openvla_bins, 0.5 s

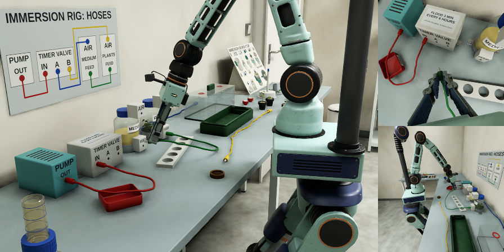R -109 32 1232, -38 90 21, -16 -29 94, 13. Base. Camera 495, -1 -96 -29

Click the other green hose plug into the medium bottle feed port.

127 119 166 129 195 149 0 128 128 128
